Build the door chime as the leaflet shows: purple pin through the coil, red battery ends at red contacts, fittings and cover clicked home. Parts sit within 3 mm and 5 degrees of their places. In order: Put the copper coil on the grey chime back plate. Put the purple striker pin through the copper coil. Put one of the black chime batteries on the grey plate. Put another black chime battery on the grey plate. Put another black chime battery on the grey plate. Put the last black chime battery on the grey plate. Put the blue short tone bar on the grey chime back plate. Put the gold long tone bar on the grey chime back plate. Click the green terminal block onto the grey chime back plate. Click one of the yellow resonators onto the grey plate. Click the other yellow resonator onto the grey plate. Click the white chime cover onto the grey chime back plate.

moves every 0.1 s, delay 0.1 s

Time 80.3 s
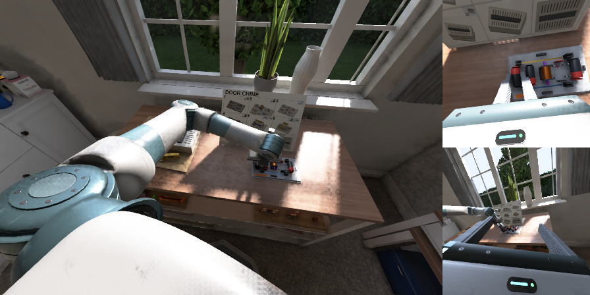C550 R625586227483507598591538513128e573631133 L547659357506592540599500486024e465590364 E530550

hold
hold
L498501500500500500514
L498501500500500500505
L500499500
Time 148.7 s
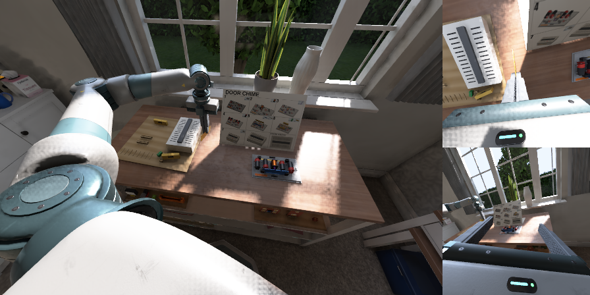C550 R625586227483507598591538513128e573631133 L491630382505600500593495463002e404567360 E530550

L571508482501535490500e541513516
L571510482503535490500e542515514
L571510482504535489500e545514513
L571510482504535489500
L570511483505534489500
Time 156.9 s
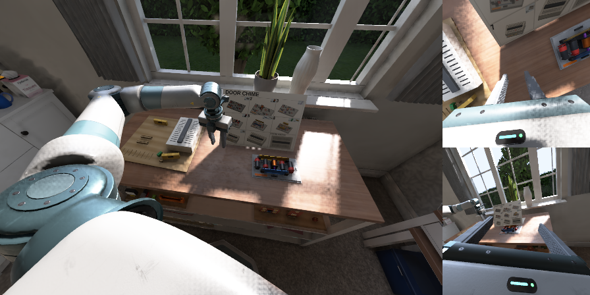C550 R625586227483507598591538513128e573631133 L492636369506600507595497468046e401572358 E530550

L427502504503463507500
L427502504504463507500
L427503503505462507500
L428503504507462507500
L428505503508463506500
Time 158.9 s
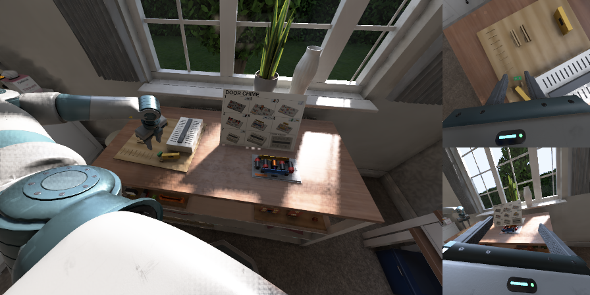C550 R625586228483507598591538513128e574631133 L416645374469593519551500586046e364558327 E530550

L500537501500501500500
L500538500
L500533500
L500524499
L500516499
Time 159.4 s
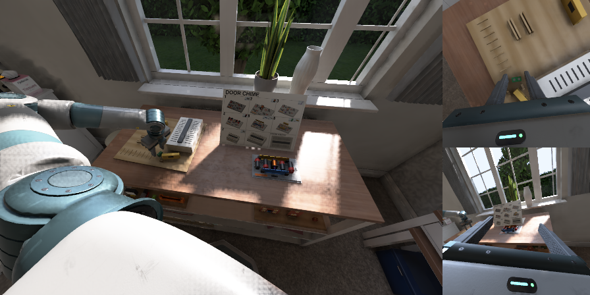C550 R625586228483507598591538513128e574631133 L416659374469593519552500586046e366562329 E530550

L500508499
hold
hold
L500499499500500500460
L500499499500500500460
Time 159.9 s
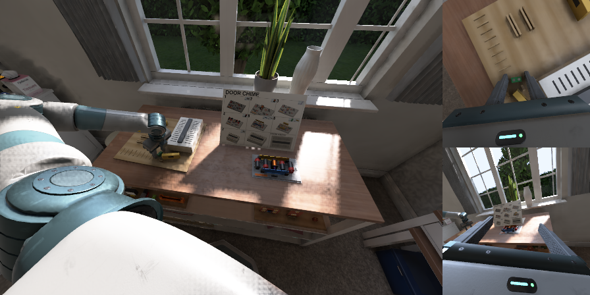C550 R625586228483507598591538513128e574631133 L416660374469593519552500586028e367563330 E530550

L500499499500500500472
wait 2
L500494499
L500488499
L500479500
L500473500
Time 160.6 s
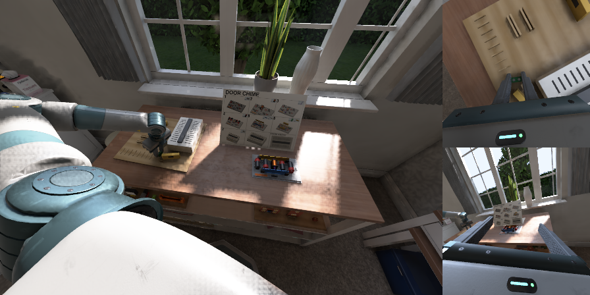C550 R625586228483507598591538513128e574631133 L416658374469593519552500586027e366562329 E530550

L500473500
L500477499
L500486499
hold
hold
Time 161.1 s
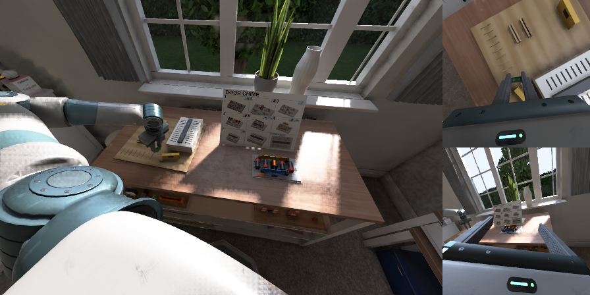C550 R625586228483507598591538513128e574631133 L416649374469593519552500586027e364559327 E530550

hold
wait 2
L509497498498504499500
L520496497497508499500
L535494495494514499500
L546493493493519499500e519511523
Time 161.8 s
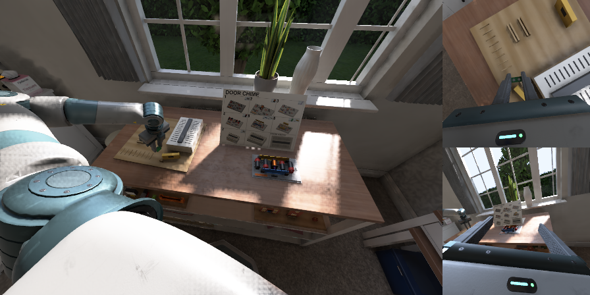C550 R625586228483507598591538513128e574631133 L420648374471594518556502583027e366561330 E530550

L557492492491523498500
L564492491491526498500
L568492490491528497500
L570492490491529497500
L570492490492530496500
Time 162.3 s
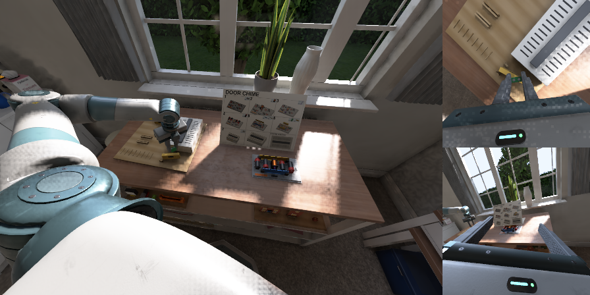C550 R625586228483507598591538513128e574631133 L448645370480597515584509553027e379567343 E530550

L570493490492530496500e544512533
L570494490493530496500
L570495489494530496500
L570496489494530496500
L570496489495530495500
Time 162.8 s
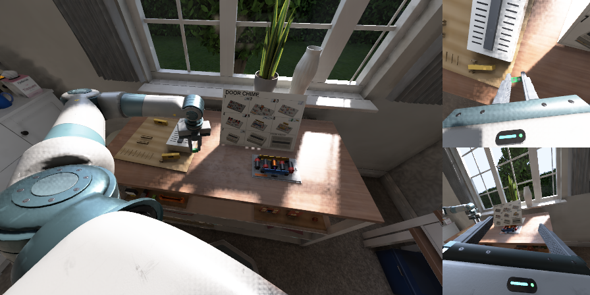C550 R625586228483507598591538513128e573631133 L474643366490599511598509516027e399573356 E530550

L570496490496530495500
L570497490497530494500
L570498490497530494500e552507518
L570498489498531494500e553505516
L570499490499531494500e553504514
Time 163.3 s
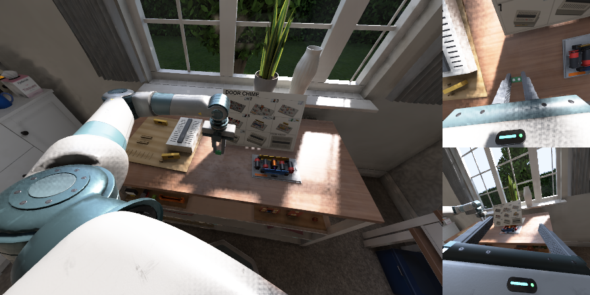C550 R625586227483507598591538513128e573631133 L507642362502600507594501467027e421577365 E530550

L570500490499530494500
L570500490500530493500
L570501490500530493500
L569502490501530492500
L569502490502530492500
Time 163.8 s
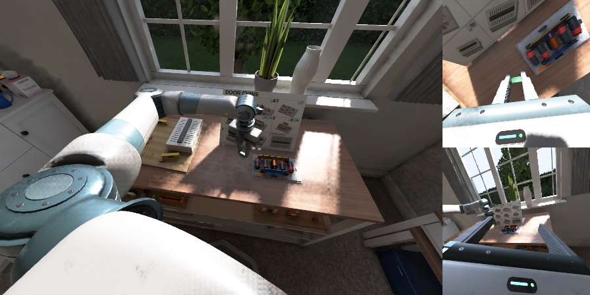C550 R625586227483507598591538513128e573631133 L534643358511599503574494433027e444580368 E530550

L569503490503530492500
L569504490504530492500
L570505490504530492500
L569505490505529491500e551502493
L569506490505529491500
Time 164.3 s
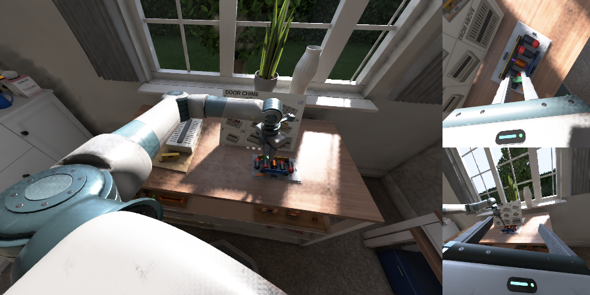C550 R625586227483507598591538513128e573631132 L566645353523597499533491406027e466582366 E530550

L568506490506529491500
L563506491506527491500
L557506493506524492500
L546505494505519493500
L535504495504514494500
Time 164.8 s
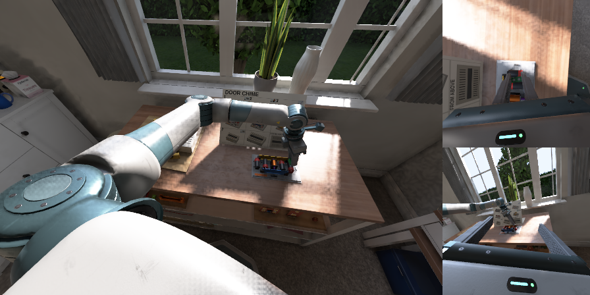C550 R624586227483507598591538513128e573631133 L592648350533594495494497400027e485583361 E530550

L520502497503509496500
hold
L501499500
hold
hold
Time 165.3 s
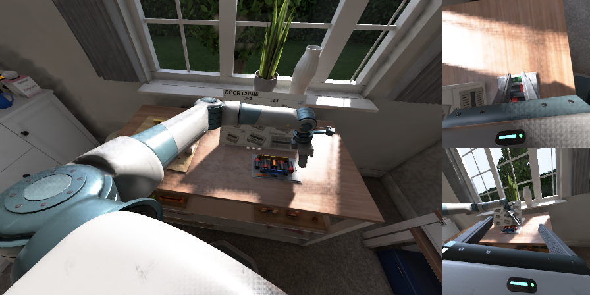C550 R624586227483507598591538513128e573631133 L598649349535593495487500401027e489584360 E530550

hold
hold
L498499500
L497499500
hold
L498499500
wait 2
L499508500
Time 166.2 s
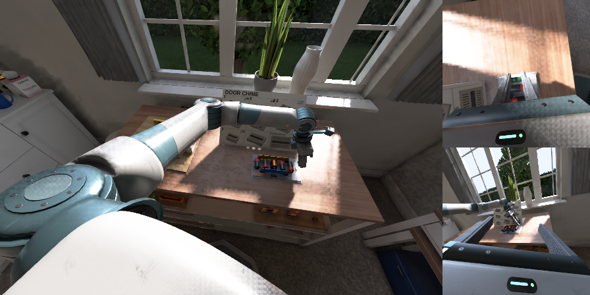C550 R624586227483507598591538513128e573631133 L597649349535593495487500401027e489584360 E530550

L499516500
L499524500
L499524500
L499518500
L499510499
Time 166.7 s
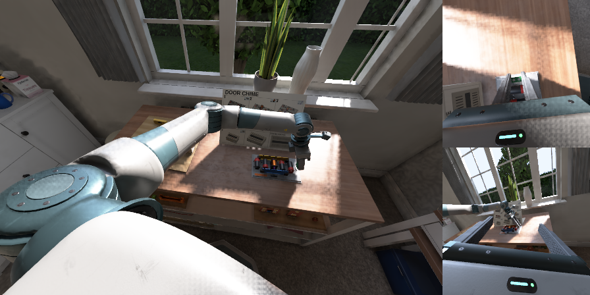C550 R624586227483507598591538513128e573631133 L597657349535593495487500401027e489588358 E530550

L499505499
L499503500
L499506500
L499509500
L499508500
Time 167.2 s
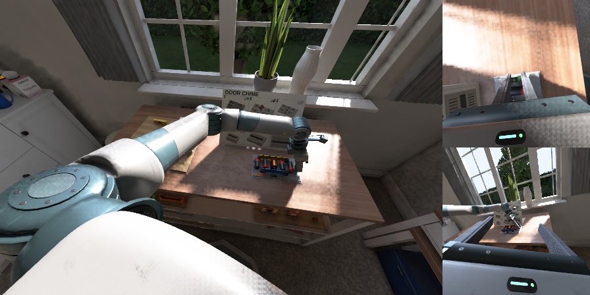C550 R624586227483507598591538513128e573631133 L597660349535593495487500401027e489590358 E530550

hold
L499505500
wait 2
L499501500
L499498500
L499497500
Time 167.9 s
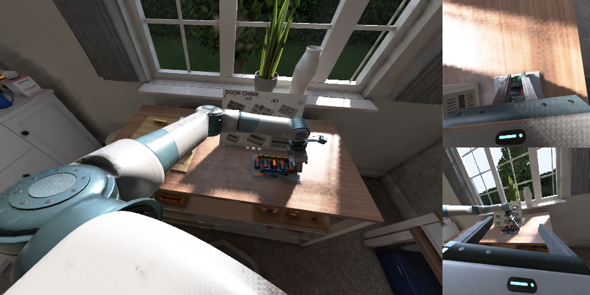C550 R625586228483507598591538513128e573631133 L598660349536593495487500401027e489590358 E530550

hold
hold
L499497500500500500515
L499497500500500500509
hold
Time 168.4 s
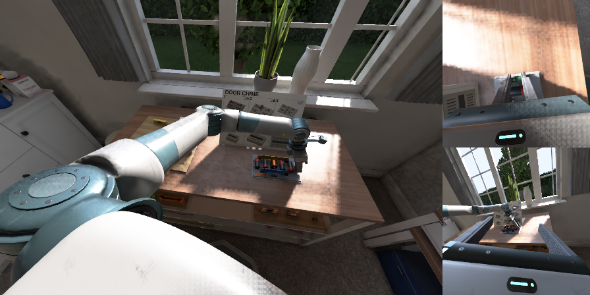C550 R624586227483507598591538513128e573631132 L597660349536593495487500401041e489590358 E530550

hold
L498498499
L499492499
L498484500
L497471500500499500500
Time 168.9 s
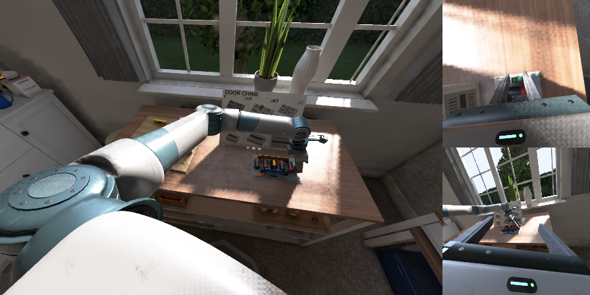C550 R624586227483507598591538513128e573631133 L597656349536593495487500401036e489589358 E530550

L493462500500498500500
L479461501499494502500
L462466504499489503500
L446475506498484504500
L437482507498481505540
